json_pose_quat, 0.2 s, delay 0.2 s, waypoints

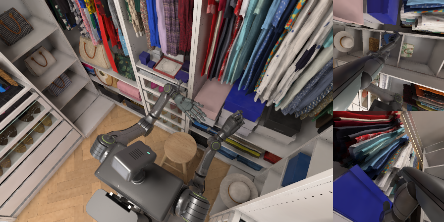R 719 -276 997, 90 -40 -19, 21 0 98, 30, tips 20 23 128, 20 88 129, 7 52 89, -12 48 79, -25 47 71. L 541 -3 1091, -70 -52 49, -21 80 56, 36, tips 66 -123 88, 32 -171 115, 5 -182 121, -21 -172 116, -47 -144 105. Camera -23 -242 2107, 42 31 -86, 52 -85 -5
{"right": {"position": [0.719, -0.276, 0.997], "rotation": [0.547, 0.628, 0.448, 0.325], "gripper": 0.030, "thumb": [0.020, 0.023, 0.128], "index": [0.020, 0.088, 0.129], "middle": [0.007, 0.052, 0.089], "ring": [-0.012, 0.048, 0.079], "little": [-0.025, 0.047, 0.071]}, "left": {"position": [0.541, -0.003, 1.091], "rotation": [0.863, 0.312, -0.398, -0.022], "gripper": 0.036, "thumb": [0.066, -0.123, 0.088], "index": [0.032, -0.171, 0.115], "middle": [0.005, -0.182, 0.121], "ring": [-0.021, -0.172, 0.116], "little": [-0.047, -0.144, 0.105]}}

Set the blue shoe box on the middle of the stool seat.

{"right": {"position": [0.734, -0.276, 0.998], "ring": [-0.013, 0.048, 0.079]}, "left": {"gripper": 0.035, "middle": [0.005, -0.182, 0.122], "little": [-0.048, -0.147, 0.101]}}
